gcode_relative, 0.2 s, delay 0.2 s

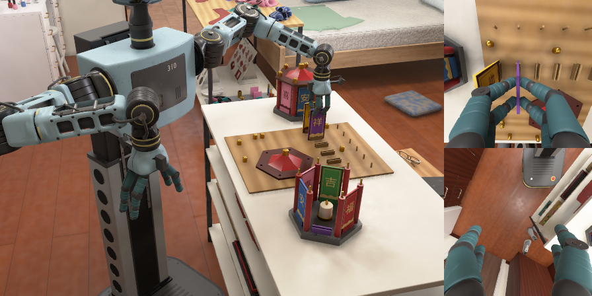R 386 -275 314, 0 0 -100, 0 100 0, 112, tips 19 -66 131, 19 66 131, -19 66 131, -19 -66 131. L 241 643 128, 0 0 -100, 82 -57 0, 0, tips 19 8 130, 19 -8 130, -19 -7 131, -19 8 130. Base. Camera 1118 -829 979, -58 63 -51, 74 68 -1

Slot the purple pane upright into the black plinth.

T2 G91 G1 X4.3 Y-5.5 Z27.0 A0.0 B0.0 C-0.5 S0.0
